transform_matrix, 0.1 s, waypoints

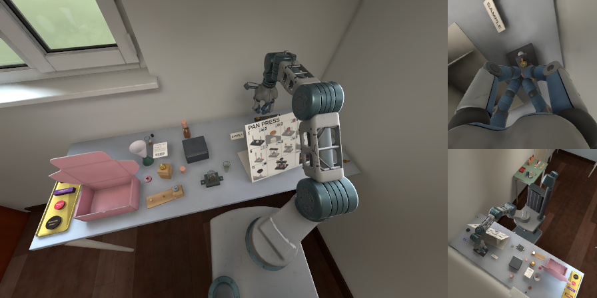R 660 -108 978, 10 0 -99, 50 -86 5, 10, tips 0 -17 157, 18 0 157, 0 13 155, -18 0 158. Base. Head -6 54. Camera 13 156 1555, 58 -6 -81, -10 -100 0
matrix: 0.858 0.503 0.104 0.660 0.506 -0.863 -0.001 -0.108 0.089 0.053 -0.995 0.978; gripper: 0.010; thumb: 0.000 -0.017 0.157; index: 0.018 0.000 0.157; middle: 0.000 0.013 0.155; ring: -0.018 0.000 0.158
base: 0.000 0.000 0.000
head: -0.098 0.950

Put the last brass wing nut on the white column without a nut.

matrix: 0.772 0.460 0.438 0.618 0.517 -0.856 -0.012 -0.103 0.369 0.236 -0.899 1.056; gripper: 0.018; thumb: 0.000 -0.018 0.157; middle: 0.000 0.018 0.157
base: 0.000 0.000 -0.001
head: -0.098 0.946
